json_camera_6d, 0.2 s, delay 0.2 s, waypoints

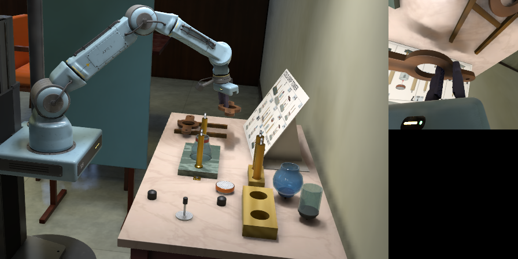R 110 -102 1915, 7 92 40, -57 -29 77, 17. Camera 702, 7 -94 -35
{"arm": {"position": [0.110, -0.102, 1.915], "rotation": [-0.816, 0.282, -0.505, -0.574, -0.288, 0.767], "gripper": 0.017}}

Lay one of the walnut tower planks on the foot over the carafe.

{"arm": {"position": [0.084, -0.109, 1.819], "rotation": [-0.816, 0.310, -0.488, -0.572, -0.308, 0.760], "gripper": 0.008}}
